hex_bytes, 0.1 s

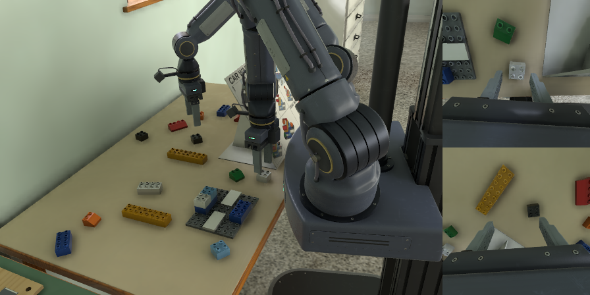R -125 524 1134, 0 100 0, -31 0 95, 80. L 73 588 933, -1 100 -1, 54 1 84, 48. Base. Camera 639, -4 49 87, 100 7 0

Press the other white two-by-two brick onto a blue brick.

7789428377FD7FF8E044F7FC80180E7EA7F07DE8F6800800800
